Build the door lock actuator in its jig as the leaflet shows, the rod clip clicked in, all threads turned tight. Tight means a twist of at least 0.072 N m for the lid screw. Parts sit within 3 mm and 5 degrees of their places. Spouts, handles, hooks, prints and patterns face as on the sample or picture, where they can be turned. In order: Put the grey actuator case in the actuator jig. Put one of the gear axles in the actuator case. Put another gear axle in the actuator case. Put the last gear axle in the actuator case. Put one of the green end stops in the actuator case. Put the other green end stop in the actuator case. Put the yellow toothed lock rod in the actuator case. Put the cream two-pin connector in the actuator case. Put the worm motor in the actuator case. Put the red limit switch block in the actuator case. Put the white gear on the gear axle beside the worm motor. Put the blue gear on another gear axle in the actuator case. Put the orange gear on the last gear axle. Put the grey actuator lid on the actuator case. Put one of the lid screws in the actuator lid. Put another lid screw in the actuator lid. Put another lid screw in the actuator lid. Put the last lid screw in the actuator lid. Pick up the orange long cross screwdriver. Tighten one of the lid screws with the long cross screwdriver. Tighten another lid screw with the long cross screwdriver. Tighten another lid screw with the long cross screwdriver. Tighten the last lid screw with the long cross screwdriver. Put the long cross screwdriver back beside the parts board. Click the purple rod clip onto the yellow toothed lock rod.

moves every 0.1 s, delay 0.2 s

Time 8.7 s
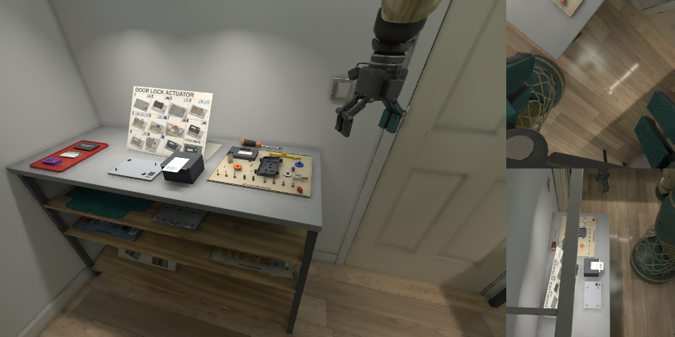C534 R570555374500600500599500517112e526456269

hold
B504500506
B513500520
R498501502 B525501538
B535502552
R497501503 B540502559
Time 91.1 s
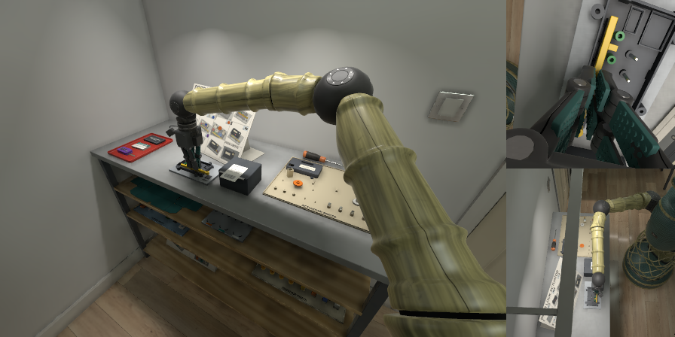C534 R443609421498600500550501587004e546530361

R500501501500499500500
hold
R501501501
R501501501500500501500
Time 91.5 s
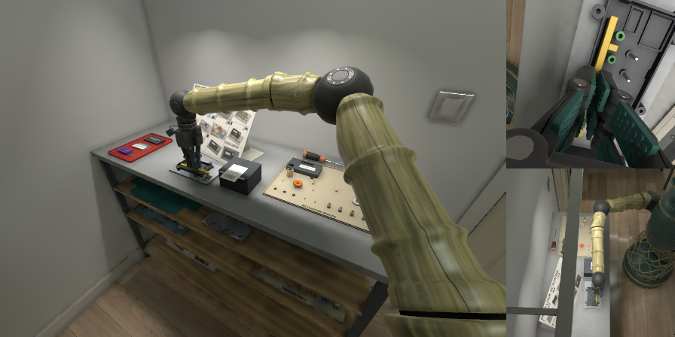C534 R443609421498600500549501587004e546530362

R500501499
R499501498
R499503499
hold
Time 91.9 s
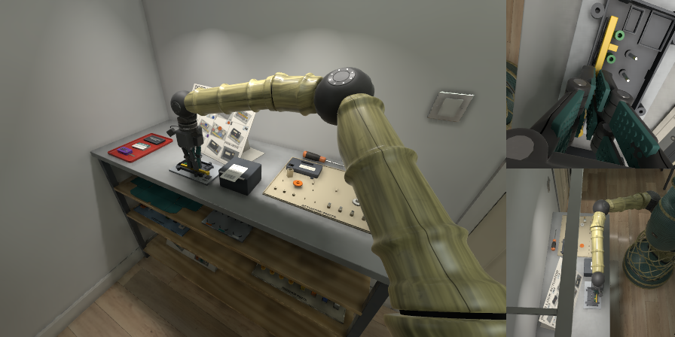C534 R443610421497600500549502587004e547530362

hold
R500501500
R500501500
hold
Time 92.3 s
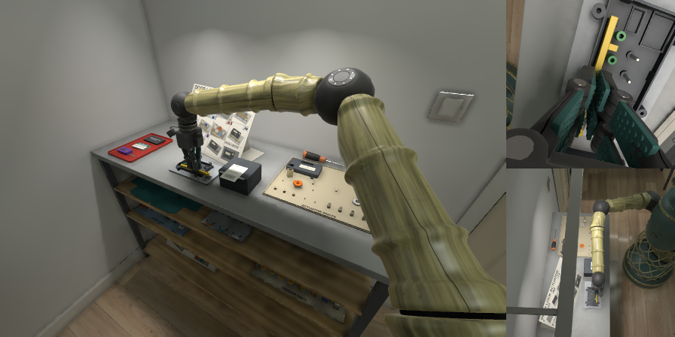C534 R443610421497600500549502587004e547531362

R500500500
R500503500
R500506500
R500505500
hold
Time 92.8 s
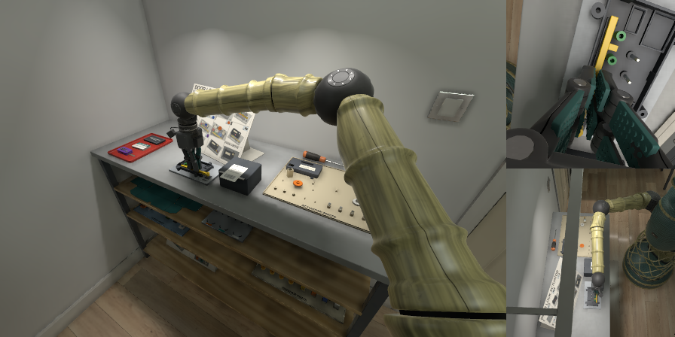C534 R443611421497600500549502587004e547531362

hold
hold
R500502500500500499510
R500502500500500499503
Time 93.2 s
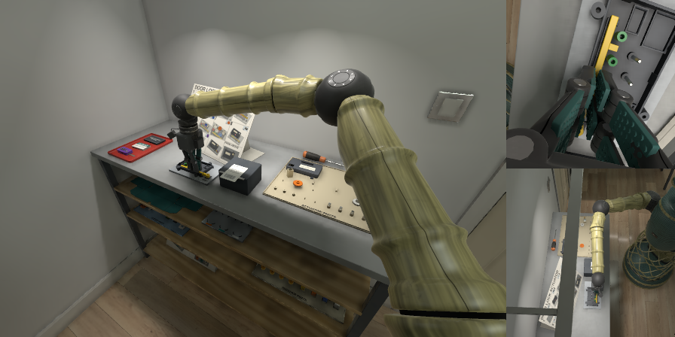C534 R443612421496600500549502587004e547531362

R500499500
R500494499
R500487499
R500479499e500494498
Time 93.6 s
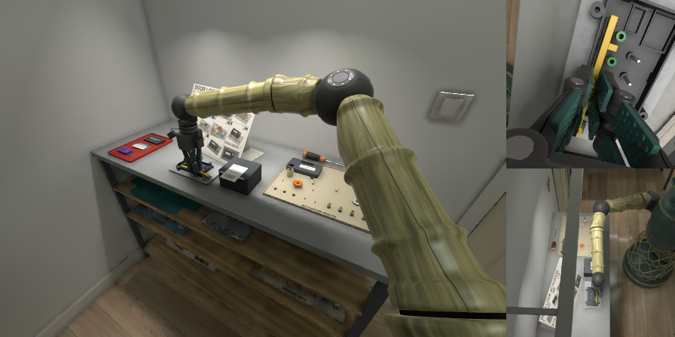C534 R443612421497600500549502587008e547531362

R504469500500501500500e504488495
R512459500500503500500e511482492
R528460500501506500500e525478490
R548476499502511500500e543480490
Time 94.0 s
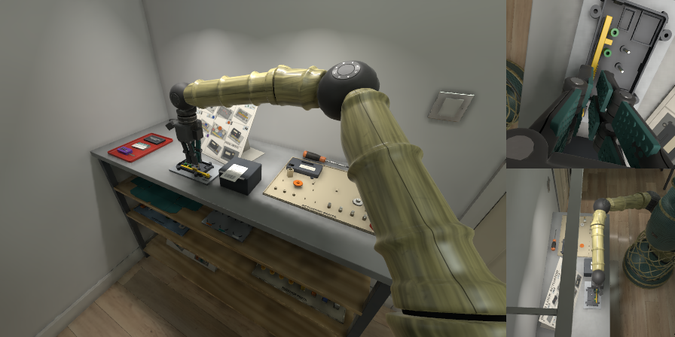C534 R444601421497600500550501586008e548527360

R561491501503515500524e556483488
R565498501503518501500e558486486
R565499501503520501500e557488484
R564499500503521501500e555489481
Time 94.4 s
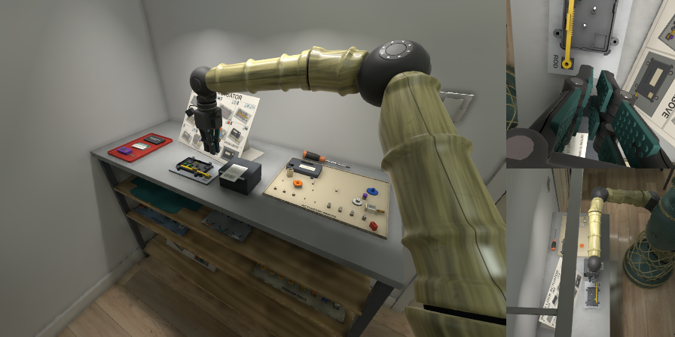C534 R465592421497600505565498576013e565519355

R565500500503521502500e554491479
R565500500503521502500e552493478
R566499501503521502500e551496476
R565499501503519502500e549498475
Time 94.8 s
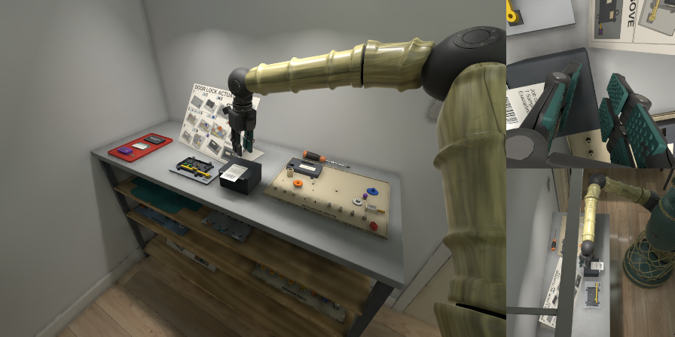C534 R494592421496599511586498552032e589514347

R564502500502517502500e548502475
R562505500502514502500e545506477
R551514500501510501500e536510483
R533525500501505500500e523513492
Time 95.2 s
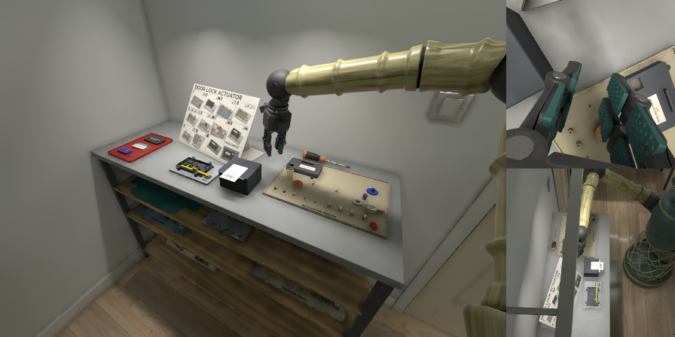C534 R522592422496599516596500526032e612513337

R517528501
R505521500
R500511500
R499504499
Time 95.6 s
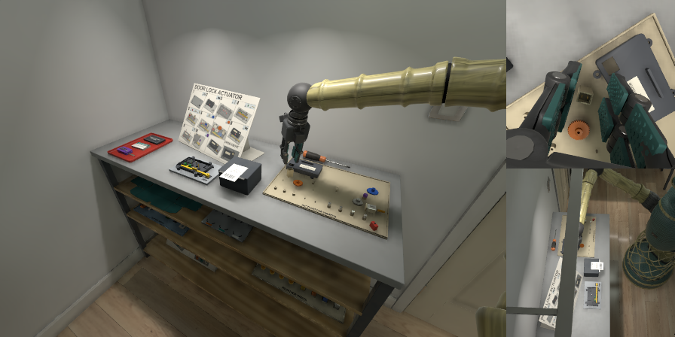C534 R535602422496598517598500520032e623518332

hold
hold
hold
hold
R498499500
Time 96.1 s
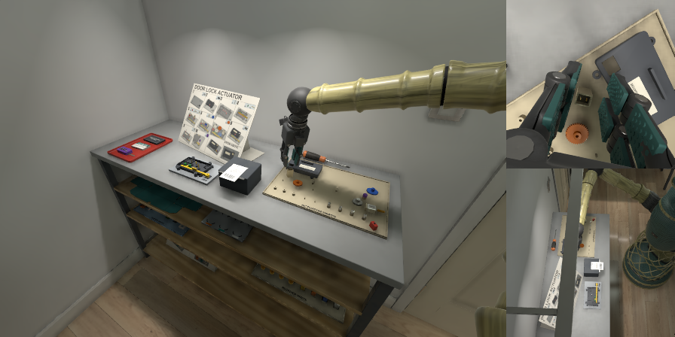C534 R535604422497598517598500520032e623519332

hold
hold
hold
R500508498
R499516497
